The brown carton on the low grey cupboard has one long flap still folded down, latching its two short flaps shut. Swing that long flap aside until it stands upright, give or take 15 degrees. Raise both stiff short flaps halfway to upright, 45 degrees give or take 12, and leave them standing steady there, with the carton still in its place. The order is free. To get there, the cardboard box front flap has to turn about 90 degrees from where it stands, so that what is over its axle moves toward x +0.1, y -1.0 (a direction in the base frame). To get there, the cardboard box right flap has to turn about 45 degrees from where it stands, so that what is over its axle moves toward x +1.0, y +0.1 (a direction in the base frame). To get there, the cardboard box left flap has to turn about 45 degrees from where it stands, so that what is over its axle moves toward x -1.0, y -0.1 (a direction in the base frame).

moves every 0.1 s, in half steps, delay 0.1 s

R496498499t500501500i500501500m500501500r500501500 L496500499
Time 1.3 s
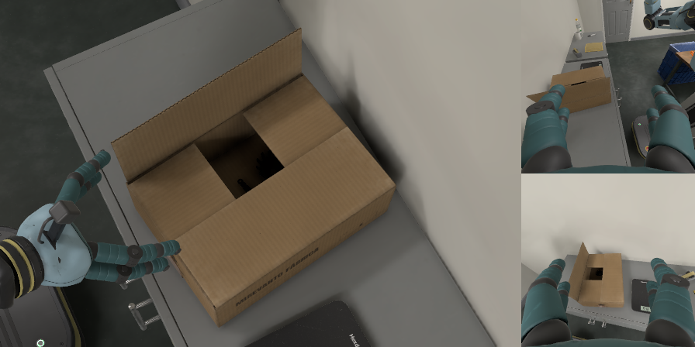C567 R465722333566548558563508423112t519434631i519566631m481566631r481434631e413763270 L423747441535547419407506464112t519566631i519434631m481434631r481566631e341764485

Rt500506500i500512494m500512494
Rt500518504i500513494m500513494r500513504 L498498501
Rt500524505i500513494m500513494r500514504 L498498501
R498500501t500524503i500512493m500512493r500514504
Rt500524500i500511492m500511492r500514502
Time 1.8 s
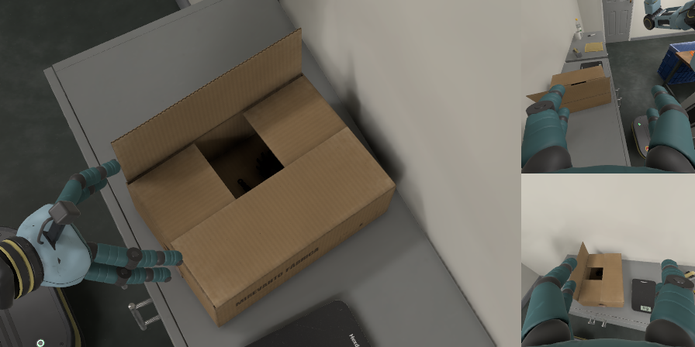C567 R465722333566548558563508423109t519454635i519579625m481579625r481445634e413763270 L423747441534547419407506464112t519566631i519434631m481434631r481566631e341764485

Rt500524498i500506495m500506495r500514502
Rt500523496i500504496m500504496r500514501
Rt500522494i500504496m500504496r500514500
Rt500520494i500505495m500505495r500514500
Rt500514495r500514499
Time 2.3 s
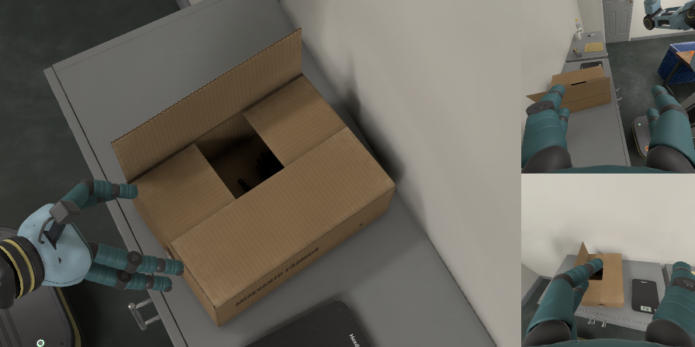C567 R465722333566548558563508423083t519489631i519588618m481588618r481464636e413763270 L423747441534547419407506464112t519566631i519434631m481434631r481566631e341764485

Ri500503498m500503498r500514499
Rr500513498
Rr500513498
Rr500513497
Ri500501499m500501499r500513496
